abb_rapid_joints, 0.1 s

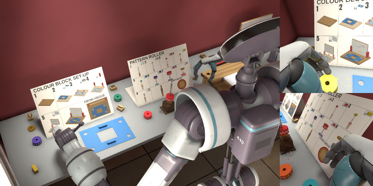R joints 57 58 -68 82 115 -53 -35, 639 -308 115, -29 31 -91, 70 71 1, 68, tips 21 14 153, 34 102 155, 9 102 155. L joints -12 35 32 106 50 -61 24, 484 609 119, 22 -35 -91, -85 -53 -1, 41, tips 21 -26 153, 34 -88 155, 9 -87 154. Torso joints 568. Base. Camera -611 716 1467, 65 -30 -70, -40 -92 2
T_ROB_R: MoveAbsJ [57.1,57.8,-67.8,81.6,115.0,-53.2,-35.0], vmax, fine, tool0;
T_ROB_R: g_MoveTo 67.8;
T_ROB_R: Set_thumb [20.9,13.9,153.1];
T_ROB_R: Set_index [33.8,102.1,154.6];
T_ROB_R: Set_middle [9.1,102.1,154.7];
T_ROB_L: MoveAbsJ [-11.7,35.5,32.2,106.4,50.0,-61.3,23.9], vmax, fine, tool0;
T_ROB_L: g_MoveTo 41.1;
T_ROB_L: Set_thumb [21.0,-26.1,153.2];
T_ROB_L: Set_index [33.9,-87.9,154.7];
T_ROB_L: Set_middle [8.9,-87.4,154.0];
Set_torso [568.5];
Set_base [0.0,0.0,0.0];

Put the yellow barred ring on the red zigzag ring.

T_ROB_R: Set_thumb [20.9,13.7,153.1];
T_ROB_R: Set_index [33.7,102.5,154.6];
T_ROB_R: Set_middle [9.0,101.9,154.7];
T_ROB_L: MoveAbsJ [-11.1,35.9,28.3,111.5,51.2,-63.5,23.8], vmax, fine, tool0;
T_ROB_L: g_MoveTo 26.3;
T_ROB_L: Set_thumb [22.4,-43.5,150.1];
T_ROB_L: Set_index [32.6,-78.1,152.8];
T_ROB_L: Set_middle [8.8,-79.3,151.4];
Set_base [0.0,0.1,0.0];
